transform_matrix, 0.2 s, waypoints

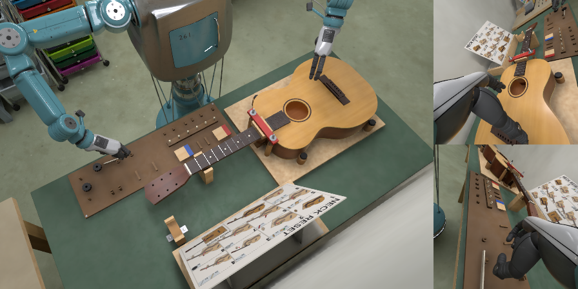R 336 -451 68, 0 0 -100, 66 75 0, 19, tips 17 23 106, 17 70 107, 7 44 74. L 461 303 229, 0 0 -100, -71 71 0, 96, tips 15 12 123, 21 -106 124, 4 -106 125. Base. Camera 919 -389 1089, -38 24 -89, 52 85 0
right matrix: -0.748 0.664 -0.004 0.336 0.664 0.748 0.004 -0.451 0.006 0.000 -1.000 0.068; gripper: 0.019; thumb: 0.017 0.023 0.106; index: 0.017 0.070 0.107; middle: 0.007 0.044 0.074
left matrix: -0.707 -0.708 0.000 0.461 -0.708 0.707 0.003 0.303 -0.002 0.002 -1.000 0.229; gripper: 0.096; thumb: 0.015 0.012 0.123; index: 0.021 -0.106 0.124; middle: 0.004 -0.106 0.125
base: 0.000 0.000 0.000

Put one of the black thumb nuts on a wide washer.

right matrix: -0.724 0.689 -0.006 0.322 0.689 0.724 0.001 -0.502 0.005 -0.004 -1.000 0.055; thumb: 0.016 0.023 0.106
left matrix: -0.707 -0.708 0.000 0.461 -0.708 0.707 0.004 0.303 -0.003 0.003 -1.000 0.229
